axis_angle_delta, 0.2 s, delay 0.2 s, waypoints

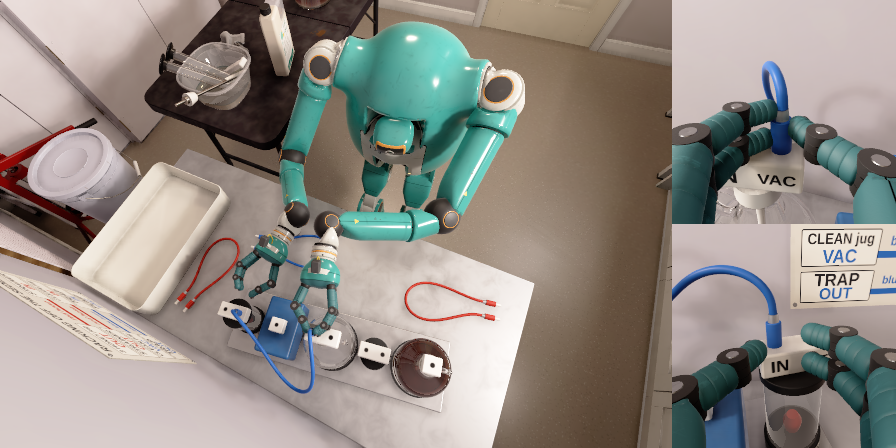R 672 -213 197, 99 -16 -3, -16 -99 4, 23, tips 0 -21 145, 12 20 147, -12 20 146. L 706 0 287, 97 22 -4, 22 -97 -4, 7, tips 0 11 144, 12 -12 146, -12 -14 147. Base. Camera 746 148 1006, -35 -24 -90, -37 92 -10

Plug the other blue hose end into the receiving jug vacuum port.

right position: 0.0 0.0 -0.1; rotation: -0.12 0.30 0.95 0.3; gripper: 2.3; thumb: 0.0 -0.2 0.0; index: 0.0 0.2 0.0; middle: 0.0 0.2 0.0
left position: 0.0 0.0 -0.2; rotation: 0.45 0.88 -0.18 0.9; gripper: 0.0; thumb: 0.0 -4.0 -3.2; index: 0.0 3.5 -2.1; middle: 0.0 3.7 -2.2
base: -0.1 0.0 0.0
